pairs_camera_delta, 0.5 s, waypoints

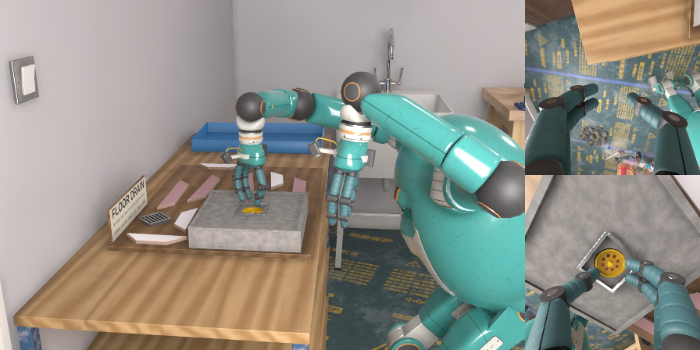R -28 57 1538, 0 95 31, -58 -25 77, 35, tips 0 -26 145, 12 26 146, -12 26 146. L 152 75 1141, -11 97 23, 37 -18 91, 39, tips 0 29 145, 12 -28 147, -12 -28 147. Base. Camera 628, -2 -95 -31

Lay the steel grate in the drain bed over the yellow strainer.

R: position x=-18 y=-50 z=+82 rotation rx=-8.0 ry=+19.4 rz=+21.5 grip=-1 thumb thumb_x=+0 thumb_y=+1 thumb_z=+0 index index_x=+0 index_y=+0 index_z=+0 middle middle_x=+0 middle_y=-1 middle_z=+1 | L: position x=+0 y=+0 z=+0 grip=+1 thumb thumb_x=+0 thumb_y=+1 thumb_z=+1 index index_x=+0 index_y=+0 index_z=-1 middle middle_x=+0 middle_y=-1 middle_z=+0 | base forward=+0 left=+0 turn_left=+0.0
